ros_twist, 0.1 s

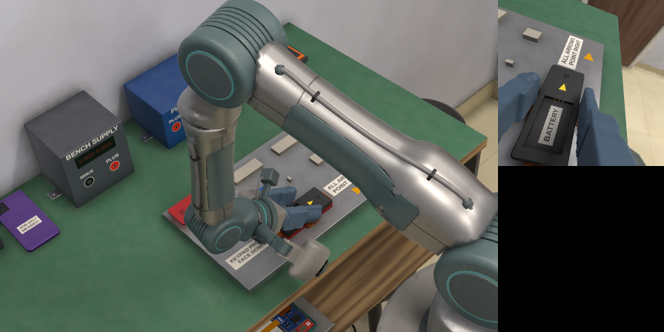R 442 -156 40, -15 -82 -56, -99 15 4, 49. Camera -180 618 1173, 50 -50 -71, -77 -64 -9

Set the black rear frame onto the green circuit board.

twist: {linear: {x: 0.001, y: 0.005, z: -0.002}, angular: {x: 0.00, y: 0.00, z: 0.00}}
gripper: {position: 0.064}
